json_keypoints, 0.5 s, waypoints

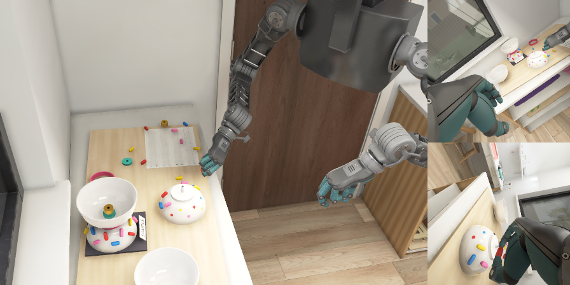R 505 -225 123, 51 -47 -72, 77 63 14, 11, tips 17 27 106, 18 64 108, 6 43 69, -10 41 61. L 518 241 313, 0 0 -100, -77 64 0, 40, tips 15 -19 125, 23 -74 125, 6 -74 125, -10 -40 66. Base. Camera 1408 492 1183, -62 -46 -63, -62 78 4
{"right": {"points": [443.2, -169.5, 209.0, 492.7, -235.4, 120.4, 516.7, -215.6, 124.7], "thumb": [17.4, 27.4, 106.2], "index": [17.6, 64.1, 107.6], "middle": [6.3, 43.5, 68.6], "ring": [-10.0, 41.2, 60.8]}, "left": {"points": [518.1, 241.3, 433.1, 495.1, 260.6, 313.1, 541.1, 222.0, 313.1], "thumb": [14.7, -19.2, 124.6], "index": [23.3, -74.1, 125.4], "middle": [6.1, -74.5, 124.8], "ring": [-10.2, -40.3, 66.2]}, "base": [0.0, 0.0, 0.000]}

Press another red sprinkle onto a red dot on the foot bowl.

{"right": {"points": [414.8, -114.2, 122.3, 495.5, -184.9, 66.7, 511.7, -160.6, 67.1], "thumb": [17.3, 28.5, 105.4], "index": [18.2, 61.5, 106.7], "middle": [6.3, 43.5, 68.8], "ring": [-10.0, 41.2, 60.7]}, "left": {"points": [517.9, 241.7, 433.5, 495.1, 260.9, 313.4, 540.9, 222.5, 313.5], "thumb": [14.7, -19.5, 123.9], "index": [23.3, -74.3, 125.5], "middle": [6.0, -74.7, 124.9], "ring": [-10.3, -40.3, 65.7]}, "base": [0.0, 0.1, 0.000]}
